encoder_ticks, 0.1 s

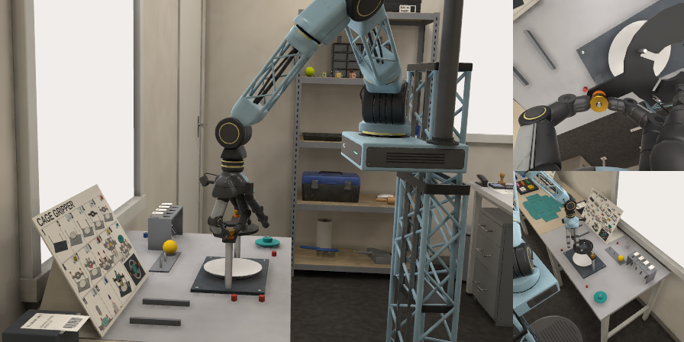R joints -68 52 -41 116 62 36 109, 536 328 156, 1 0 -100, -58 -81 -1, 22, tips 0 -23 157, 30 124 157, 0 22 159, -30 126 155. Torso joints 650. Base. Camera 516 1873 574, -3 -99 -15, -100 2 3
1277,2641,1578,3372,2749,2456,3288,22,0,-23,157,30,124,157,0,22,159,-30,126,155,650,0,0,2048

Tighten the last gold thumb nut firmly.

1240,2670,1527,3367,2790,2496,3514,8,0,-8,150,30,124,157,0,-2,145,-30,126,156,651,0,0,2048
